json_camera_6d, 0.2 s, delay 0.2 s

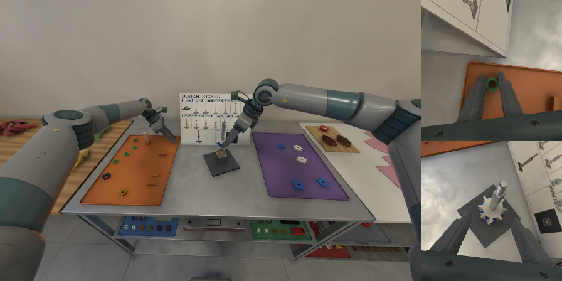R 81 -7 651, -38 58 72, 42 -59 69, 74. L -233 -7 884, 41 63 66, 24 62 -74, 24. Base. Head 1 40. Camera 589, 0 -77 -64
{"right": {"position": [0.081, -0.007, 0.651], "rotation": [-0.822, -0.569, 0.018, 0.420, -0.585, 0.694], "gripper": 0.074}, "left": {"position": [-0.233, -0.007, 0.884], "rotation": [0.881, -0.462, -0.107, 0.236, 0.624, -0.745], "gripper": 0.024}, "base": [0.000, 0.000, 0.000], "head": [0.025, 0.692]}

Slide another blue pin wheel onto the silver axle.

{"right": {"position": [0.190, 0.028, 0.621], "rotation": [-0.834, -0.551, -0.001, 0.389, -0.589, 0.708], "gripper": 0.074}, "left": {"position": [-0.214, -0.043, 0.794], "rotation": [0.892, -0.427, -0.148, 0.177, 0.632, -0.754], "gripper": 0.021}, "base": [0.000, 0.000, 0.000], "head": [0.028, 0.693]}
